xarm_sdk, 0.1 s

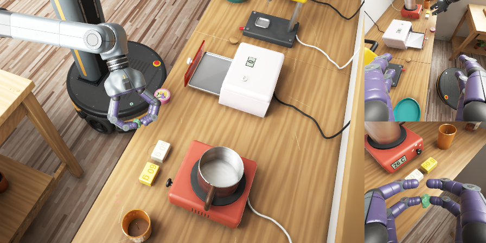R 527 -595 81, 50 -50 -71, -70 -71 0, 14, tips 22 -21 154, 22 11 152, -22 18 155, -22 -19 156. L 524 83 279, 9 -75 -65, -99 -14 3, 151, tips 22 88 176, 22 -88 176, -22 -88 176, -22 88 176. Camera 817 -981 839, -20 51 -84, 92 38 1
right.set_servo_cartesian([527.2, -595.3, 81.4, 179.7, -44.9, -44.3])
right.set_gripper_position(76)
right.move_thumb(22.1, -21.4, 153.7)
right.move_index(22.1, 11.3, 151.8)
right.move_middle(-22.1, 18.1, 155.0)
right.move_ring(-22.1, -19.4, 155.6)
left.set_servo_cartesian([523.8, 83.5, 279.1, 177.5, -49.1, -80.0])
left.set_gripper_position(850)
left.move_thumb(22.1, 87.6, 175.9)
left.move_index(22.1, -87.7, 175.8)
left.move_middle(-22.1, -87.7, 175.8)
left.move_ring(-22.1, 87.7, 175.8)

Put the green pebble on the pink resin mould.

right.set_servo_cartesian([529.9, -555.0, 80.2, 179.7, -44.9, -34.8])
right.set_gripper_position(75)
right.move_thumb(22.1, -22.2, 153.6)
right.move_index(22.1, 11.8, 152.5)
right.move_middle(-22.1, 10.9, 151.8)
right.move_ring(-22.1, -11.6, 151.8)
left.set_servo_cartesian([523.8, 83.7, 279.3, 177.6, -49.1, -80.0])
